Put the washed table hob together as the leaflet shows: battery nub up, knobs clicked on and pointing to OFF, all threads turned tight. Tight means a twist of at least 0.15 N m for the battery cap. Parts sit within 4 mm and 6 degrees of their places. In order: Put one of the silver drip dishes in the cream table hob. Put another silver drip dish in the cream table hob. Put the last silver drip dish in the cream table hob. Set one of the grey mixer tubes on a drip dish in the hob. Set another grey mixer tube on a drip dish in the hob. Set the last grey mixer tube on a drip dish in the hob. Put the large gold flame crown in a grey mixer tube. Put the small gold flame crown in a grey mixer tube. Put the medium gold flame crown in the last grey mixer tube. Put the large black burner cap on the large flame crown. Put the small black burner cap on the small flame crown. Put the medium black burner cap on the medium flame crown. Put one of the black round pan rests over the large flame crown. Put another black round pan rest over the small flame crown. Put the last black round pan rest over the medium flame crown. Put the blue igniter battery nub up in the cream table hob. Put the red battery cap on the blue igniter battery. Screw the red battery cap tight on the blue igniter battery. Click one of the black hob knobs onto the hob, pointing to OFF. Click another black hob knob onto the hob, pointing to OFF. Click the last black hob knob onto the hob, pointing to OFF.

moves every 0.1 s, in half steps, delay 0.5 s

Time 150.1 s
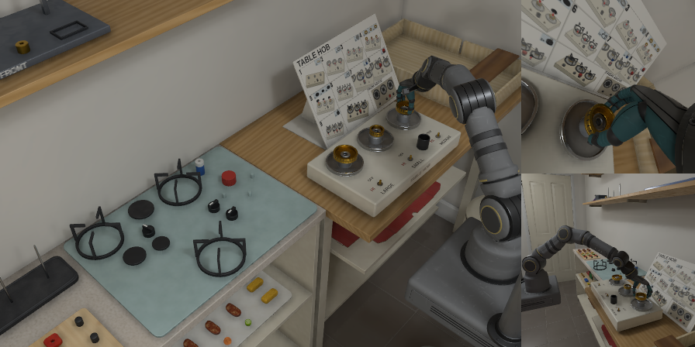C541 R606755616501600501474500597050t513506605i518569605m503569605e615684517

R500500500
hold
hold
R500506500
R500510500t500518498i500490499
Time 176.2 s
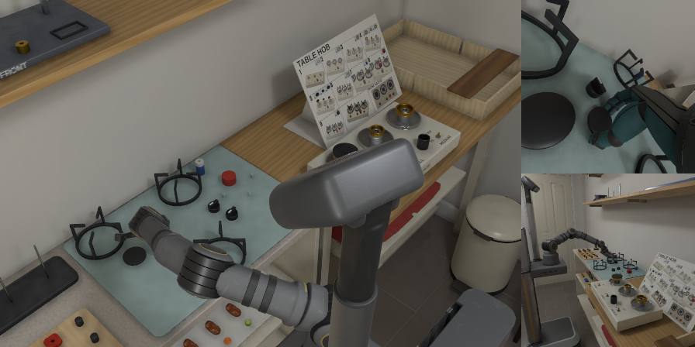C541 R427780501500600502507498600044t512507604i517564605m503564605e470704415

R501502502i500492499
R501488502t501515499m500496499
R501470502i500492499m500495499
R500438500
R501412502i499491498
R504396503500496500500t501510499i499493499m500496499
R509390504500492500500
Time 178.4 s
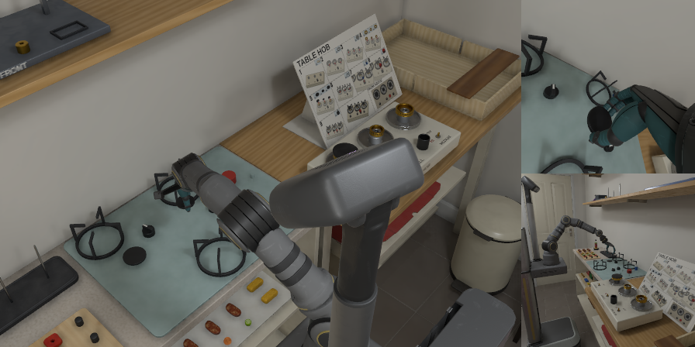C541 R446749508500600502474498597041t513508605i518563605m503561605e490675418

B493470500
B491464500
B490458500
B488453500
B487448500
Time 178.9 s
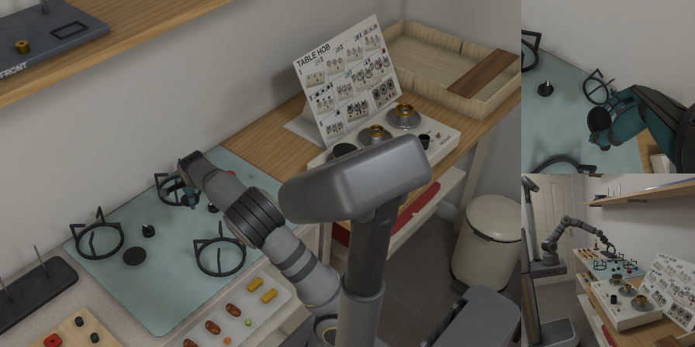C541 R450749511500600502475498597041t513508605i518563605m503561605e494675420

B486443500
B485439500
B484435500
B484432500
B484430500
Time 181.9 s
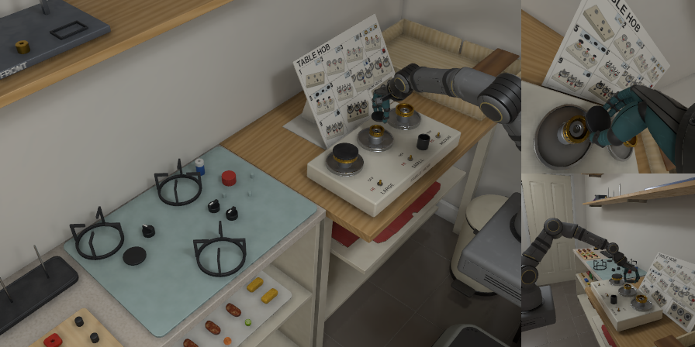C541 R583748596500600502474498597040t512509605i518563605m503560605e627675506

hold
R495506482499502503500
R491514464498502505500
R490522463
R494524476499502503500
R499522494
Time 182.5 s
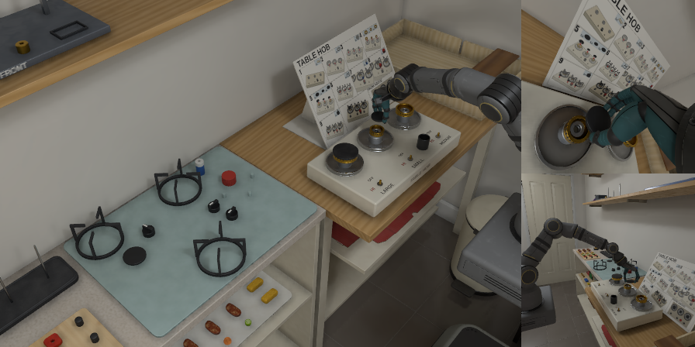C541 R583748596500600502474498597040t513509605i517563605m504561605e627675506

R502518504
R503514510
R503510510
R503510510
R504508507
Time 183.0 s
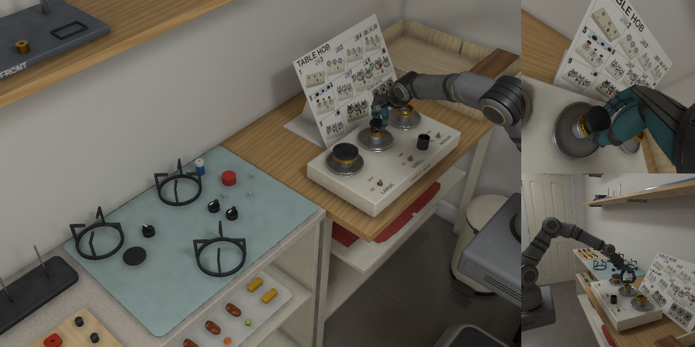C541 R581752590498600501476498597040t513509605i517563605m504561605e626674502

R503506505
R501504502
R502506499
hold
hold
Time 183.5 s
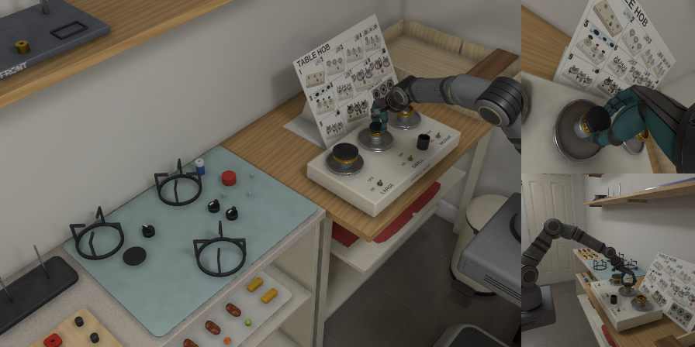C541 R581755592498600501476498597040t513509605i517563605m504561605e626676504

R501502502
hold
hold
hold
R501500502t500507500i500496500m500499500
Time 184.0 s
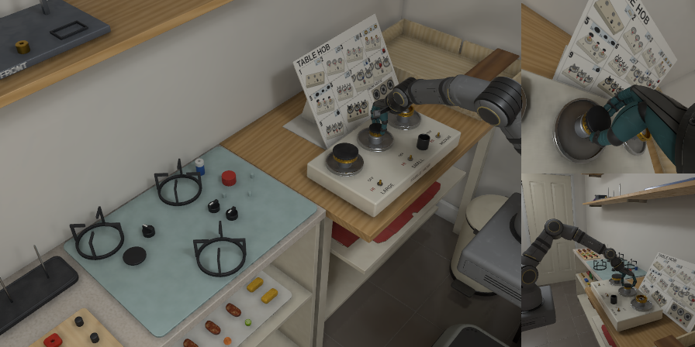C541 R582756592498600501476498597040t513509605i517564605m504561605e625676504

Rt499500500i500499500m500499500
R501498502t500499500i500501500m500501500
R500496500t500499500i500502500m500502500
R498480501500498500500t500498500i500502500m500503500
R496466500500494500500t500497500i500503500m500503500
R486466498501484497500t500493500i500509500m500512500
R478476496503476496500t500489500i500514500m500517500
R480488497501480497500t500489500i500514500m500517500
Rt500495500
hold
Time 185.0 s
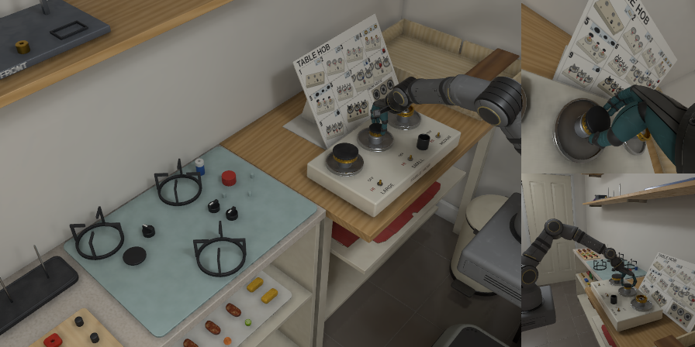C541 R582756592498600501476498597045t512506605i517566605m504563605e626676504

hold
R500500500
hold
Ri501500500
R500500500
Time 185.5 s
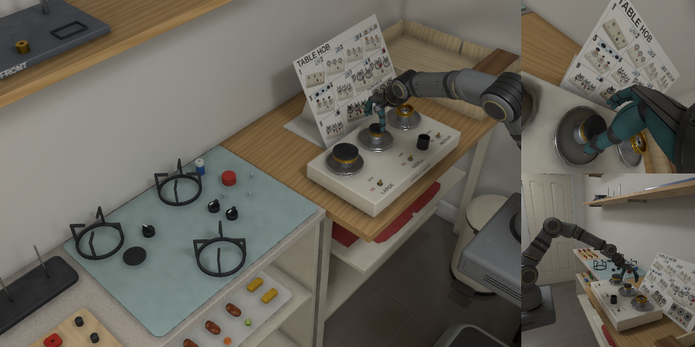C541 R578751591499600502464498593076t512494605i517583605m504583605e629674506

hold
R500500500
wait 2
B500501500
B501505500
B503511500
B505517500
B506523500
B508529500
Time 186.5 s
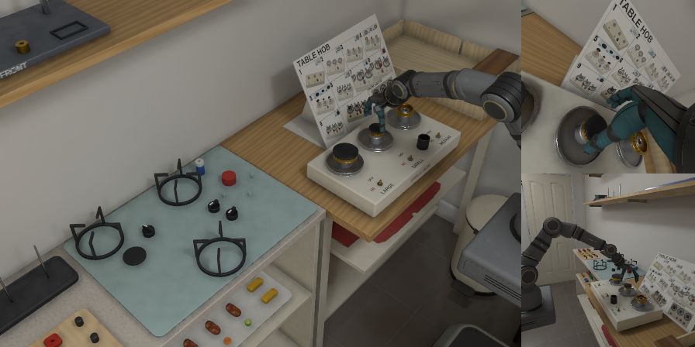C541 R578751591499600501464498593075t512495605i518583605m504583605e629674506

B509534500
B510539500
B511544499
B513549499
B514553500
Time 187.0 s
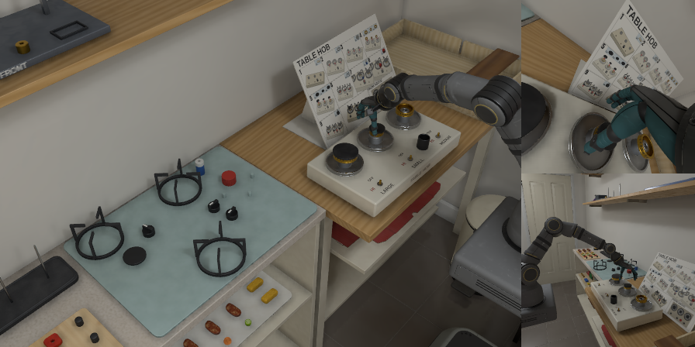C541 R569751585499600501464498593075t512495605i518583605m504583605e620674500

B515557500
R500500500 B516560500
B517563500
B518566500
B519569499
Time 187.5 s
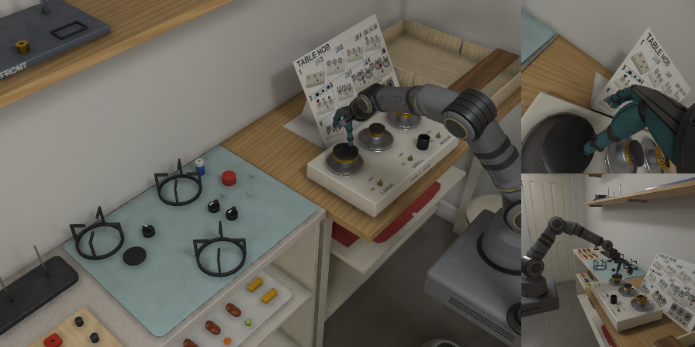C541 R551751574499600501464498593075t512495605i518583605m504583605e604674490

B519571499
B519572500
B519572500
B519572499
B519572499
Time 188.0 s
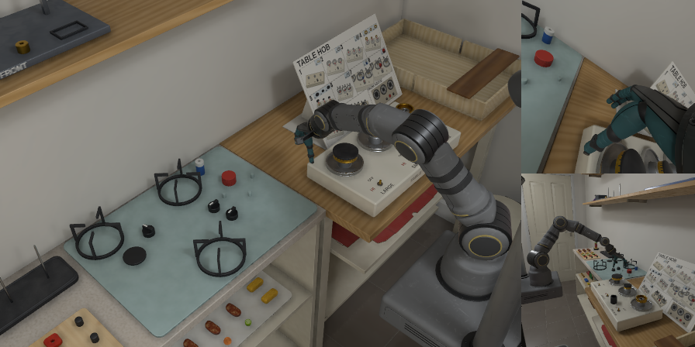C541 R518751554499600501464498593075t512495605i518583605m504583605e568674469

B519572500
B519571500
B518569500
B518567500
B517565499
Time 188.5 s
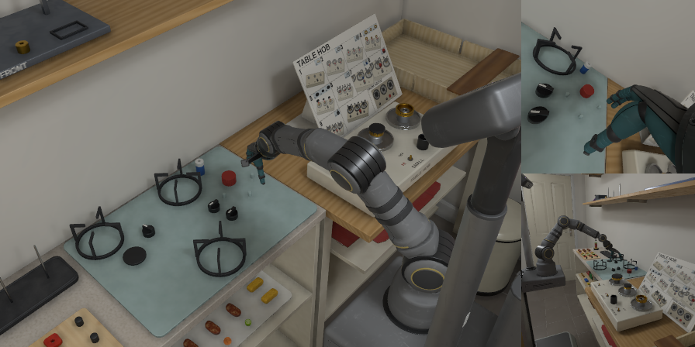C541 R484751534499600501465498593075t512495605i518583605m504583605e534674448

B516561499
B515558500
B515554500
B514550500
B512545500
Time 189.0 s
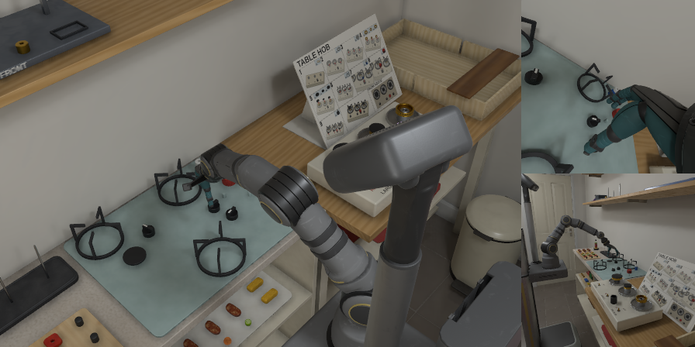C541 R452751514499600501465498593075t512495605i518583605m504583605e502674428

B510540500
B509535500
B508530500
B507525499
B505519499
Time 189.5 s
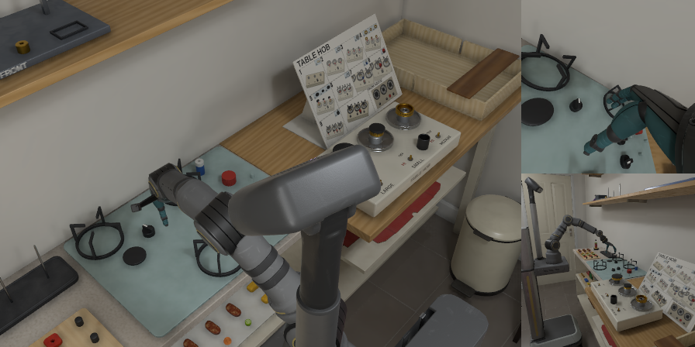C541 R429751500499600502465498594075t512495605i518583605m504583605e481674416

B503513500
B502506500
hold
hold
hold
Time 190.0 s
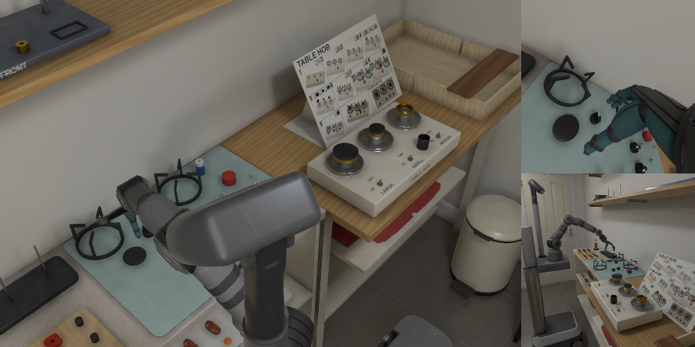C541 R415751491499600502465498594075t512495605i518583605m504583605e465674406

hold
hold
hold
R496528500
R491560500500498500500
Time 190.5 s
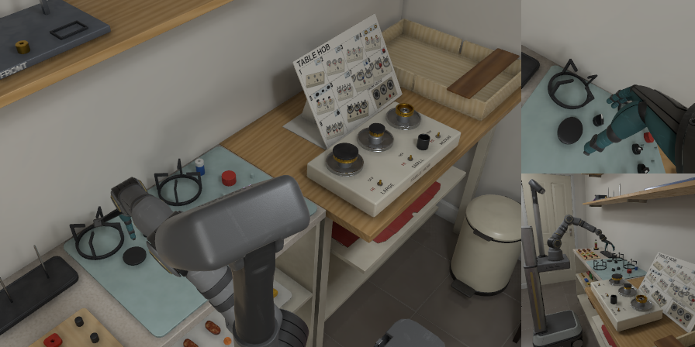C541 R413751490499600501465498594075t512495605i518583605m504583605e462674405

R490592498
R494606501
R496606500
R498596501
R500574500
R503552501
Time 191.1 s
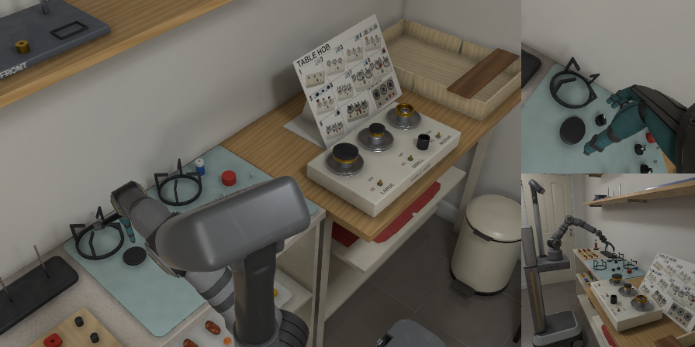C541 R412755490499600501464498593076t512495605i518583605m504583605e461675406

R502530499
hold
hold
hold
Rt501502500i500497500m500497500
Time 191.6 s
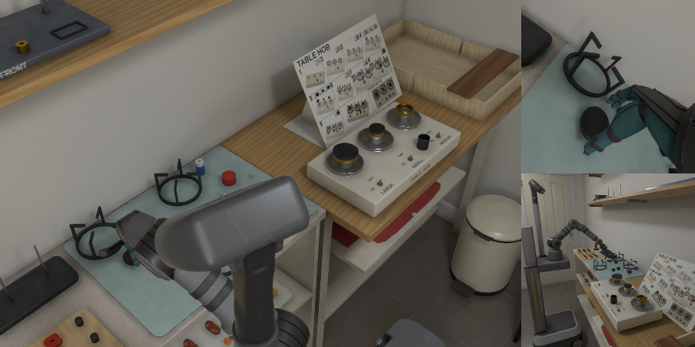C541 R411777490499600501464498593076t512495605i518583605m504583605e454684411

Rt501504500i500495500m500495500
Ri500495500
Rt500504500i500495500m500494500
Rt500505500i500495500m500494500
Rt500505500i500495500
Rt500506500i500495500m500495500
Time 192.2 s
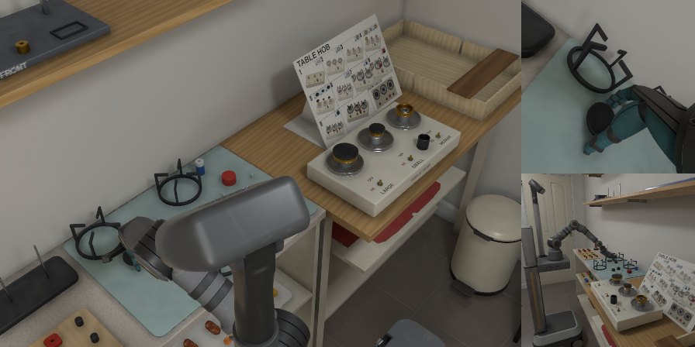C541 R411780490499600502464498593073t512495605i518580605m504582605e453686412

Rt500506500i500495500m500495500
Rt500507500i500495500m500495500
Rt500507500i500495500m500495500
Rt500502500i499500500m500495500
Rt500503501i500499500m500500501
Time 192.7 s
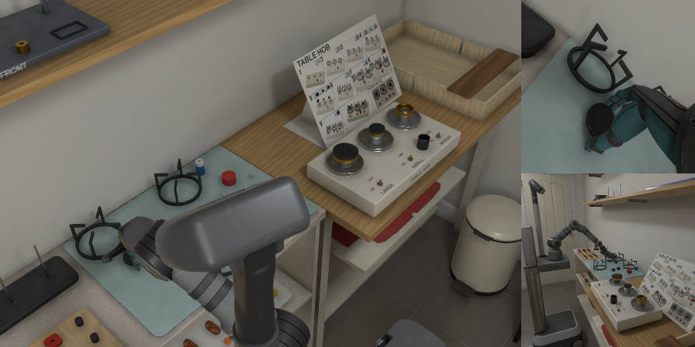C541 R411780490499600502464498593063t512498604i518573605m504575605e453686412

Rt501508501i500496500m500499500
Rt501514501i500493500m500498500
R501498502t501516500i500491500m500497500
R501482502i499492499
R501458502m500496499
R501422502i499491499
R502392504500498500500
R509376509500490500500
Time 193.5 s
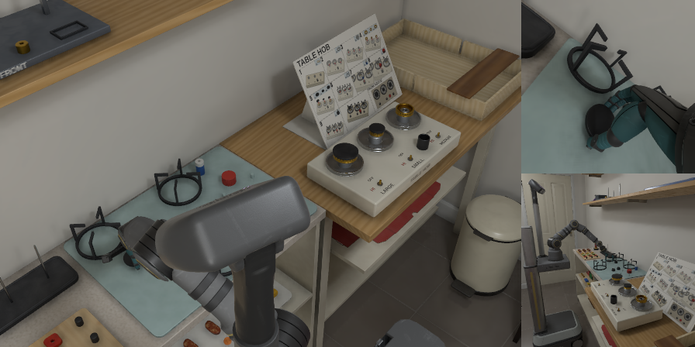C541 R411780490499600501464498593055t512502605i518570606m504570605e453686412

R526378520500480500500
R553406543500470500500
R577438564500464500500
R594466578500460500500
R596478579501460502500
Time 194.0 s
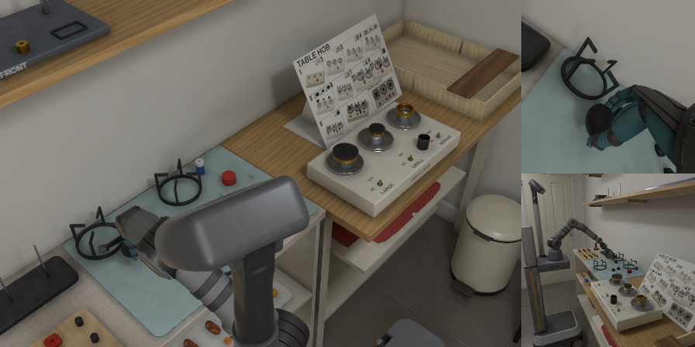C541 R411766490499600502463498593054t513503605i518570605m503570605e459678408

R585486569499466503500t499514500
R566492554499474503500
R539496532501484502500
R519498515
R506500504500498500500
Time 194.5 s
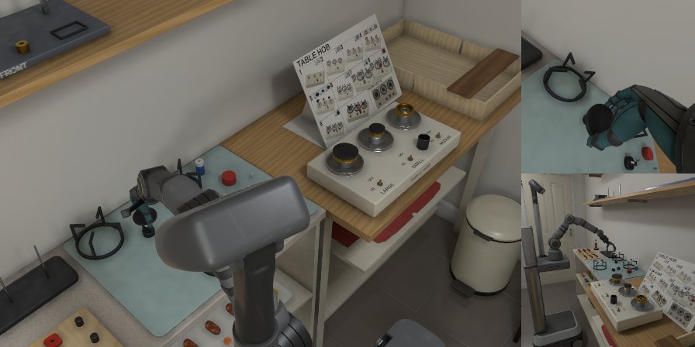C541 R425750502500600501442499581054t513503605i518570605m503570605e479671420

hold
R500500500
hold
B499497500
B498492500
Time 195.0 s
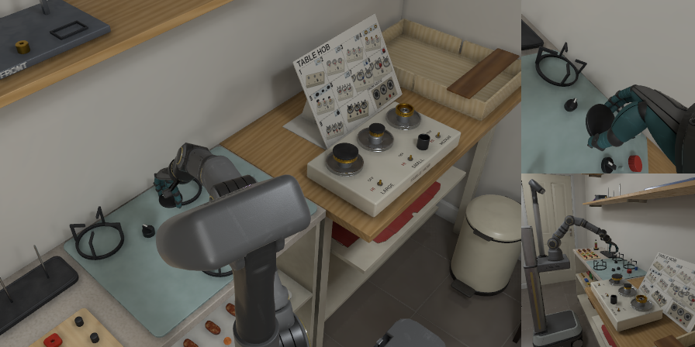C541 R436749510498600502430497571054t511503605i518570605m503571605e486673427

B497486500
B496481500
Rt502514500 B495475500
B493470500
B492464500
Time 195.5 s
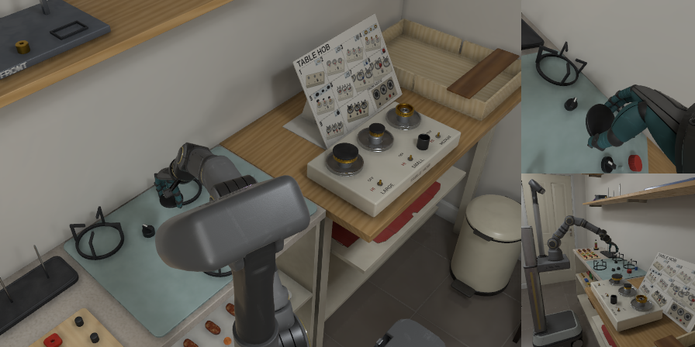C541 R436749511498600501430498571054t511503605i518570605m503571605e486673427

B491459500
B490455500
B489450500
B488446500
B487442500
